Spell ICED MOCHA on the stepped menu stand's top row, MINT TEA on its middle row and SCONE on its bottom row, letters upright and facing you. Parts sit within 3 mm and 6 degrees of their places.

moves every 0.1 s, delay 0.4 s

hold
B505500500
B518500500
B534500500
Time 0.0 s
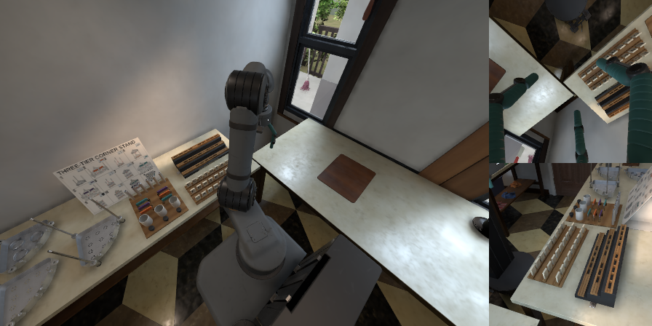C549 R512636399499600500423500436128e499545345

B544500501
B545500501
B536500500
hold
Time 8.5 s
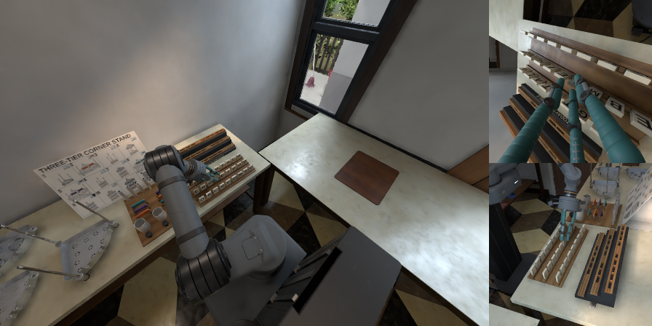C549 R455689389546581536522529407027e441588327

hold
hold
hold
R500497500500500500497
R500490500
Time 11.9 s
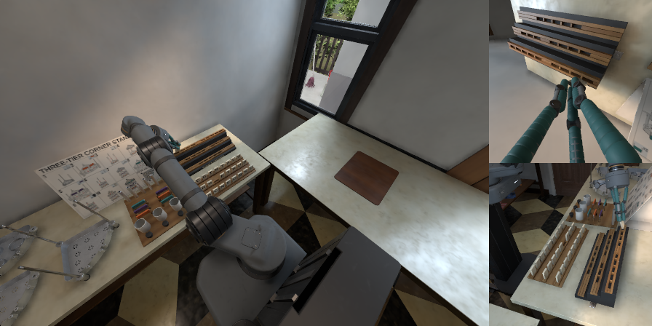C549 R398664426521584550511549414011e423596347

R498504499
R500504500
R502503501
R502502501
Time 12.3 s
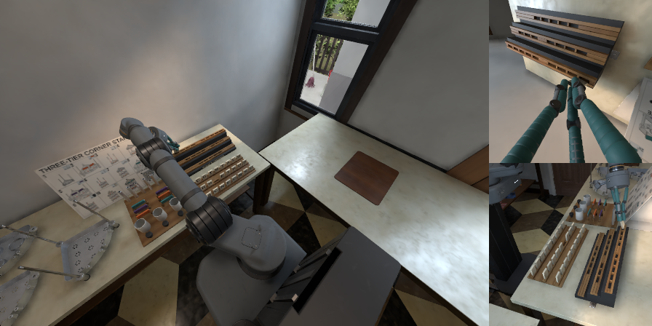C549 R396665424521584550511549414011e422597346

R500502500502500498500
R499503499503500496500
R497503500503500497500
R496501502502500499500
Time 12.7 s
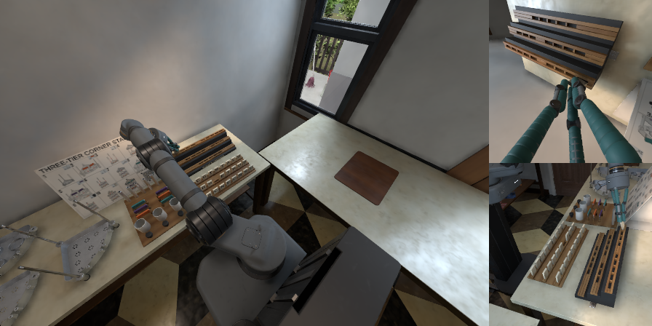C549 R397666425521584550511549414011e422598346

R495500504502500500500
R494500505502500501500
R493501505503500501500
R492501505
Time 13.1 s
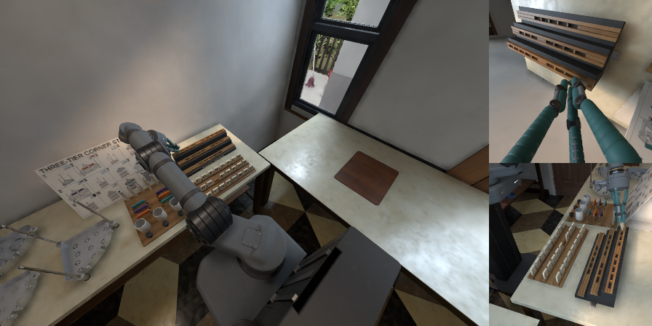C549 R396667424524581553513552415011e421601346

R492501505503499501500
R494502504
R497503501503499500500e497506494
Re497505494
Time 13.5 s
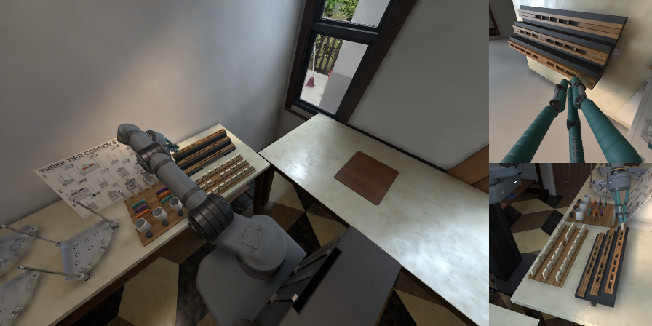C549 R394667426525580555513554416012e420604347

R498501501501500500504
hold
hold
hold
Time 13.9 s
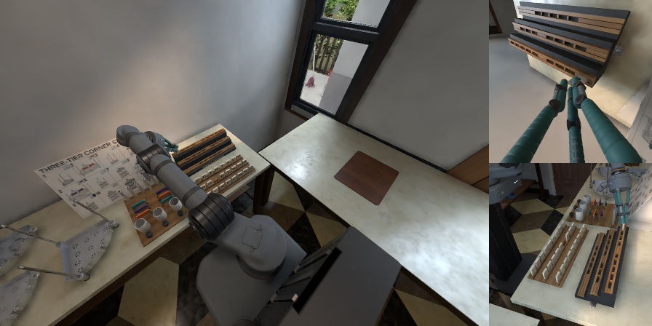C549 R393667426525578557513556418012e419605345

hold
R498501501501500501514
hold
R499501500500500500500
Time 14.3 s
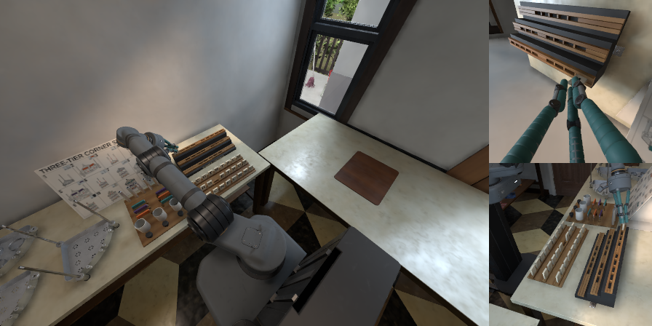C549 R393669426525578557513556418012e419606346

hold
R501497501
R501491501
R503487496499500499500
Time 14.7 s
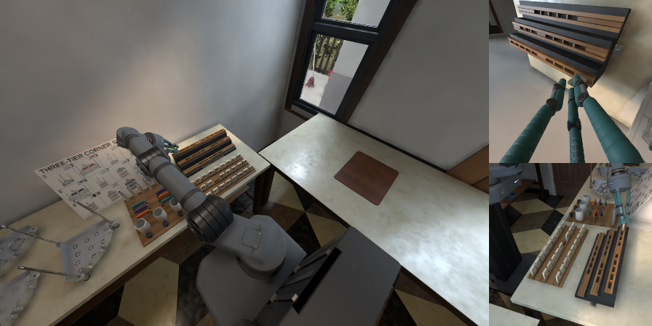C549 R393669426525578558513556418026e419606345

R511489487498500498500
R519495476496500496500
R526505465494501494500
R532515461493501493500
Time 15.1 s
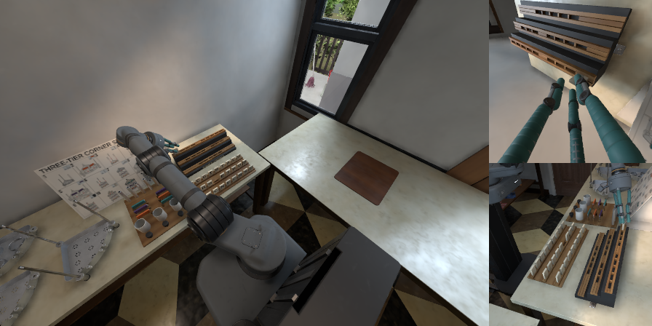C549 R393666426525578558513556418026e419604345

R534522461493501492500
R533524461493501492500
R532525461492502492500e505498484
R531524463493502493500
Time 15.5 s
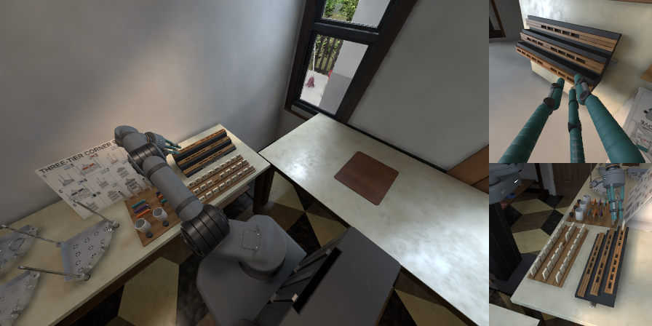C549 R402666415530580552516550415026e421593335

R528523466493501493500
R524519472494501494500
R518514479495501495500
R511509486497501497500
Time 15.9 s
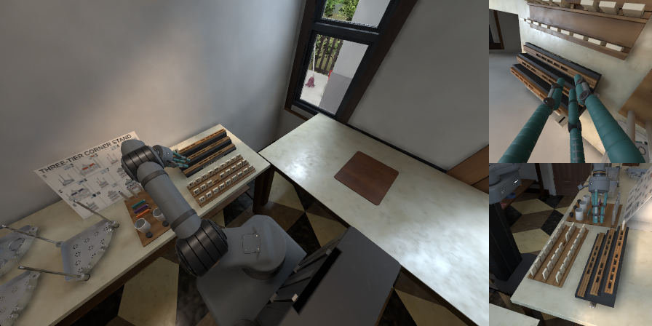C549 R416676398539581543520539410026e424591327

R505504493
hold
hold
R500501501
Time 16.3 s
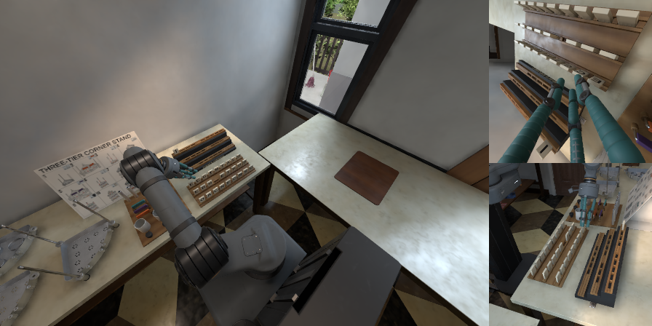C549 R426683387546581537522530407026e425591324

R501503501
R504509502
R507513503
R507513504
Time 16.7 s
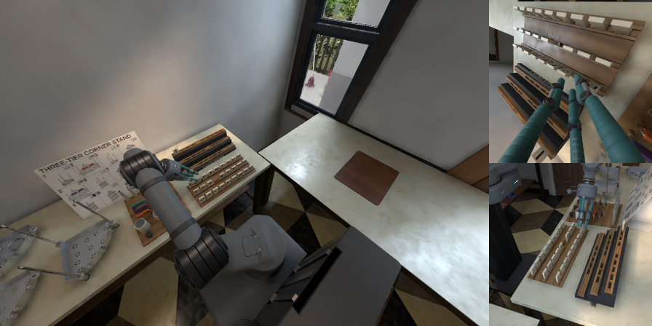C549 R426684386546581537521530407026e425591325

R504509503
hold
hold
hold
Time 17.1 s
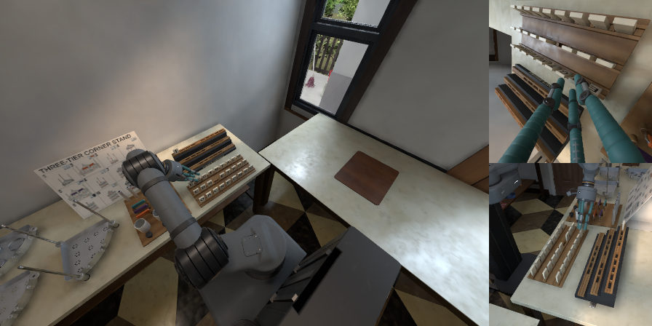C549 R428688387546581536521530407026e425593326

R500500500500500500483
hold
hold
hold
hold
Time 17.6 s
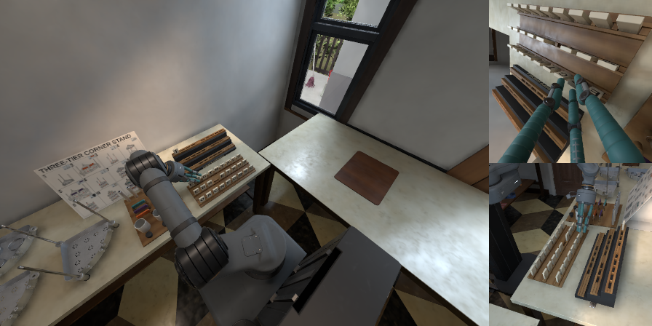C549 R429690388546581536521530407026e425594327

R500500500500500500497
R500498500
R500491500
R499484503
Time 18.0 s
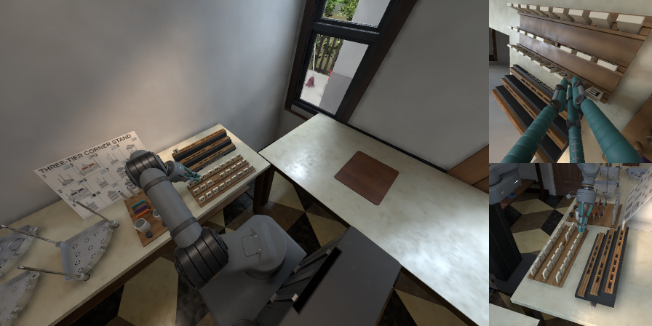C549 R429690388546581536521530407011e425594327

R495478510501500503500
R489475519502500505500e506488502
R484471529504500506500
R480471536504500507500
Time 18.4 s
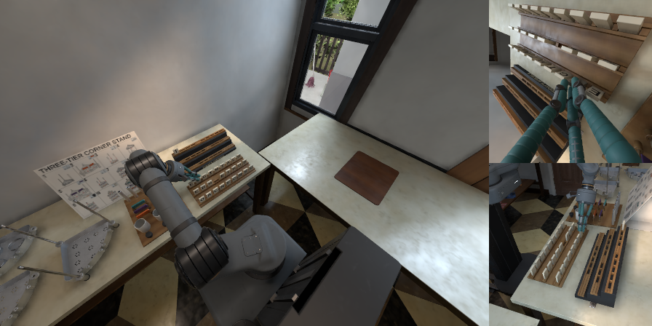C549 R429687388546581537521530407011e426591326

R477473539504500508500
R477475541505499508500
R476477541505499508500
R475479541505499508500
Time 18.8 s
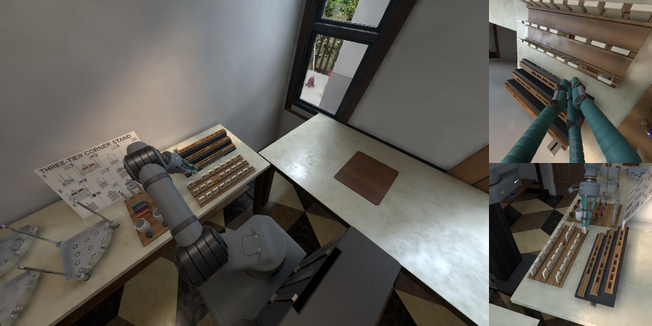C549 R423676398540582540519535408011e427587330

R476484541504499508500
R478490537504500508500
R482498529504500506500e498519520
R486504518503499504500e497518513
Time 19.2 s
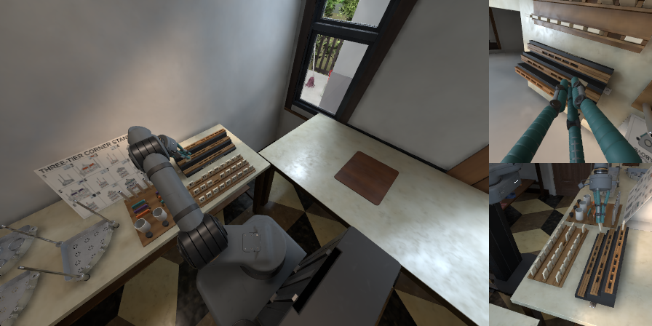C549 R413665415530584545515543411011e427588340

R492507508
R497506503
R500504501
hold
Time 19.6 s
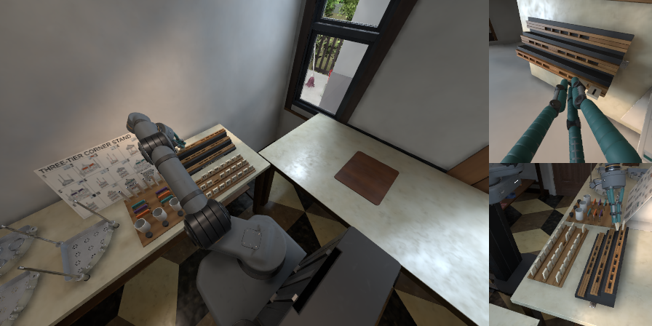C549 R405662429523584549511548413011e426595349

hold
hold
hold
R498503499
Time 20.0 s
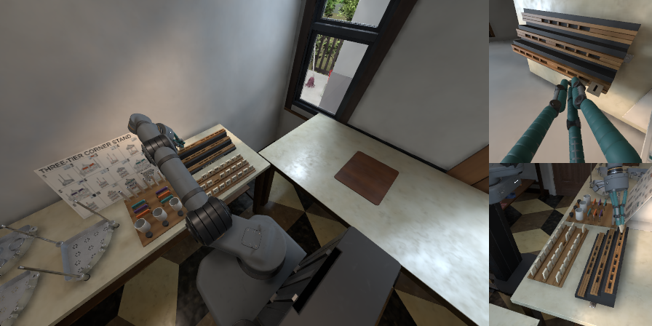C549 R404664430521584550510549414011e426596349

R498505499
R499506500
R500505500
R502502501
R502501501
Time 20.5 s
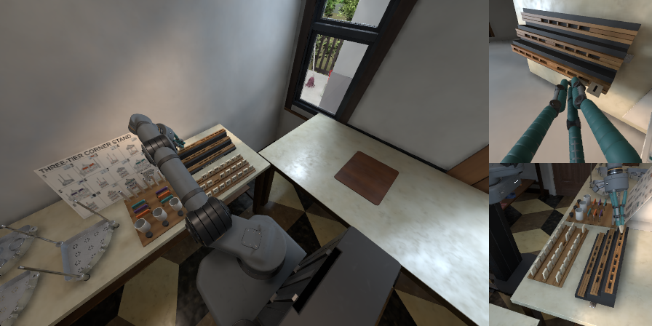C549 R403665430521584550511549413011e426597349

R501502500501500498500
R499504499503500497500
R497503500503500497500
R496501501
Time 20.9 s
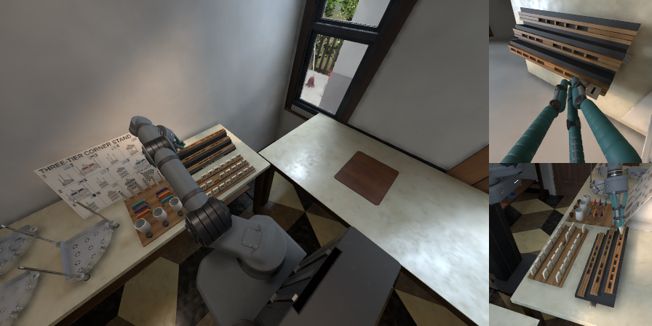C549 R404666430521584550511549414011e426598349

R495500503501500500500
R494500504
R493500504502500500500
R493501505
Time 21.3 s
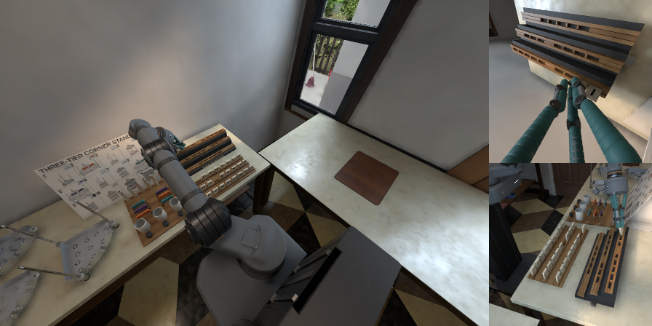C549 R403668430524581553512551415011e424600349

R493502505502499500500
R495503504502499500500
R497503502502499500500
hold
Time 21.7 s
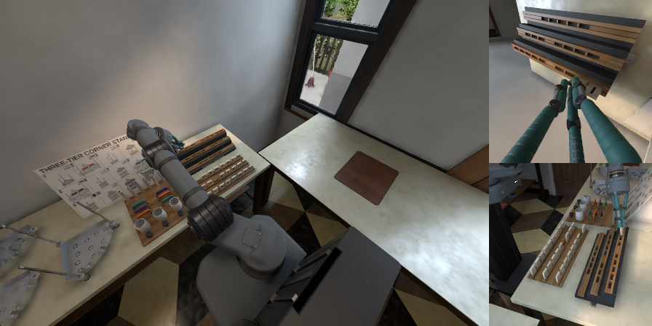C549 R401668431526580554512552416012e423603350

hold
R498501502501500500514
hold
R499501501
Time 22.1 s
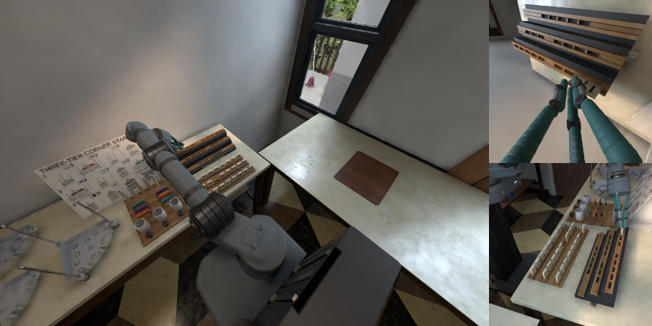C549 R400669432526579555513554417012e423604350

hold
R500498500
R500493500
R500488499
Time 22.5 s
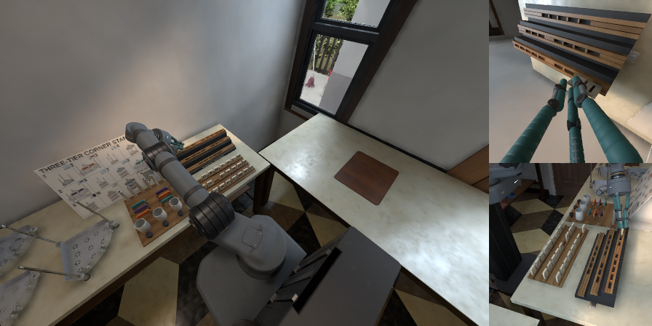C549 R400669432526579556513554417022e423605350

R503487491499500499500
R507490479497500497500
R511498467496500495500e497482476
R514507458496501494500
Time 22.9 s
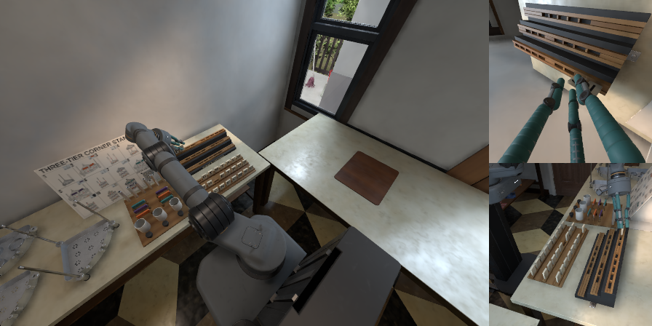C549 R400667432526579556513555417026e423603349

R515514455495501494500
R515517456495501493500
R516519458495502493500
R515520457494502493500
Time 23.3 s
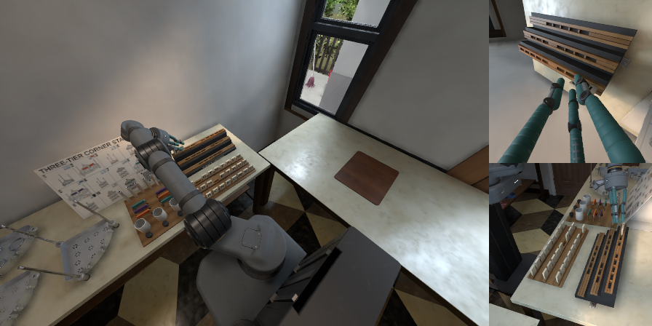C549 R404665422529580553516550415026e422595340

R514521457494501493500
R514522458495501493500e496503480
R513520462495501494500e496506483
R511517466496501495500
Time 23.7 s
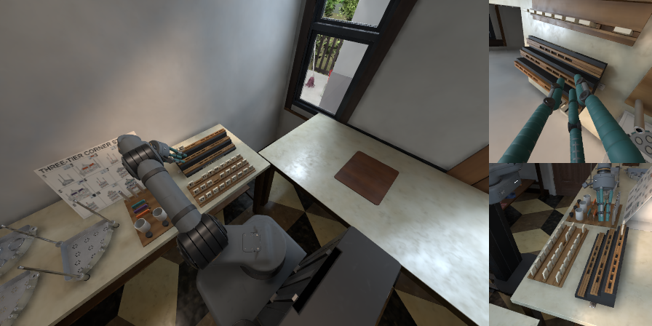C549 R410672403537580547519543412026e421591329

R509514474496501496500
R506510482497501497500
R503505491
R501502496499500499500
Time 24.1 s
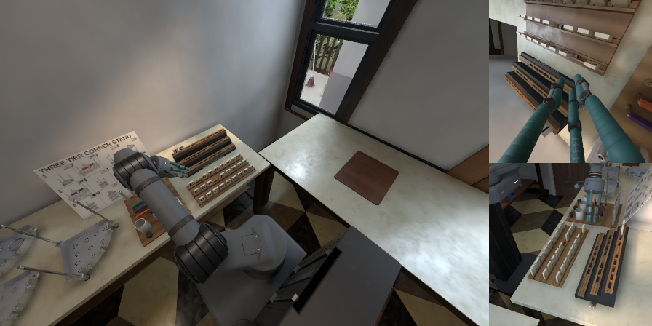C549 R416681386545580541522534409026e420592321

hold
hold
R503507503
R506514505
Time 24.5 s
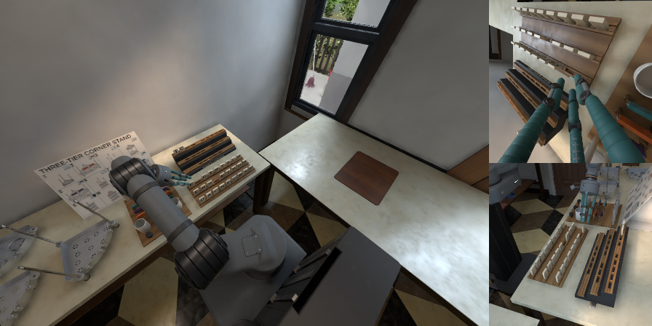C549 R418684379548579538522531408026e419593319

R507514506
R505510504
R502505502
hold
